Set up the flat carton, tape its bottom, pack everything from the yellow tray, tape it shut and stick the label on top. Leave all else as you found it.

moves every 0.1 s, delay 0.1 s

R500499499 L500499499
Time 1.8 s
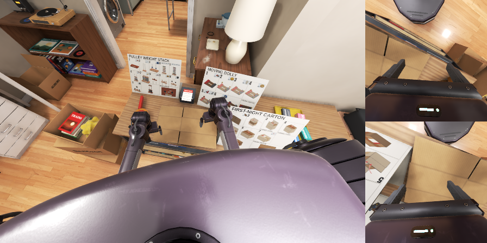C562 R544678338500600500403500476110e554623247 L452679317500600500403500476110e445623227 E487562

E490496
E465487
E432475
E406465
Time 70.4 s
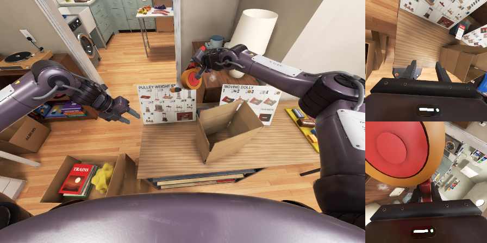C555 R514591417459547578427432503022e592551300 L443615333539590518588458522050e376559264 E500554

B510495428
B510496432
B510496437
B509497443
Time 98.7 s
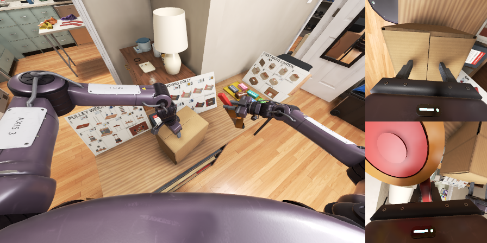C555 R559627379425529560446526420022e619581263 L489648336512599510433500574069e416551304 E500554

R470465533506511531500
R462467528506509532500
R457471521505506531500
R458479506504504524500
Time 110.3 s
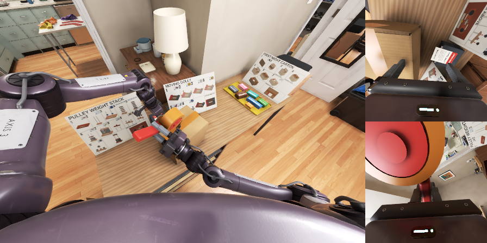C554 R476597315420464548446579471022e601609252 L464649361513599509431503572110e412550302 E500554

R557520523500504484500e546459495
R556525521496503482500e542455495
R555529520492501480500e537451494
R553533519488499478500e531450495
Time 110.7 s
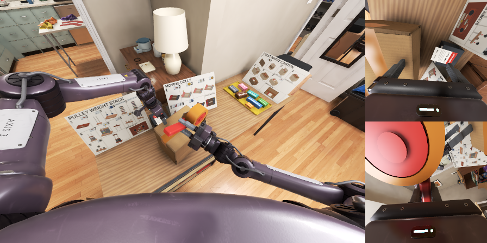C554 R501608325415489552468588466022e620589249 L464648361513599509431502572109e412550302 E500554

R551537518485498476500e523453498
R551541517483497475500
R550543516482495475500
R549546515481494474500
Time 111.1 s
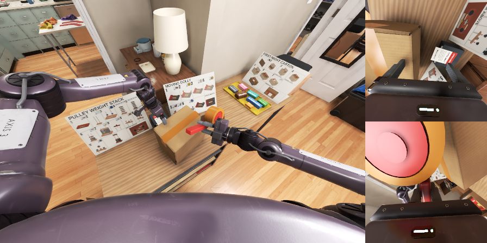C554 R523626332416533544502581442022e627572249 L464649361513599509431502572109e412550302 E500554

R547547515481493473500
R545549514480492474500
R543550513481491474500
R541552512482491474500
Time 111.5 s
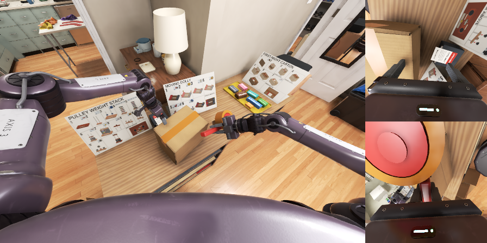C554 R544648339433572518536553423022e622575262 L464649361512599509431502572109e412550302 E500554

R537554512484491475500
R533555512486490476500
R528554511490491478500e453508553
R524555510493492479500e448504550
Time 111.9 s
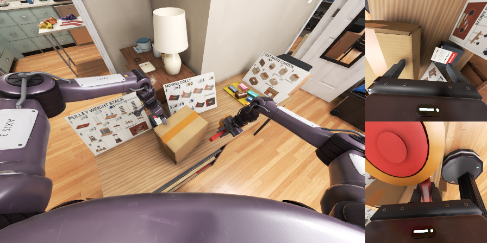C555 R559672344460591492558519421022e605580284 L464649361513599508431503572110e412550301 E500554

R518552507496493482500e445507541
R511548505498494486500e442513531
R506545502499495489500e439516522
R503538501e443520512
